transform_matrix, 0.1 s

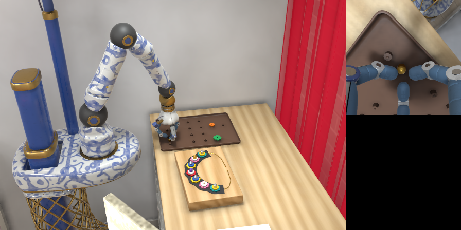R 368 110 860, 1 1 -100, -26 96 0, 19, tips 0 -18 133, 15 9 133, -15 9 133. Base. Camera 245 -1366 1871, 8 85 -52, 99 -12 -4
matrix: -0.965 -0.262 0.010 0.368 -0.262 0.965 0.005 0.110 -0.011 0.002 -1.000 0.860; gripper: 0.019; thumb: 0.000 -0.018 0.133; index: 0.015 0.009 0.133; middle: -0.015 0.009 0.133
base: 0.000 0.000 0.000

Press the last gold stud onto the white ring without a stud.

matrix: -0.965 -0.262 0.010 0.368 -0.262 0.965 0.005 0.109 -0.011 0.002 -1.000 0.857; gripper: 0.020
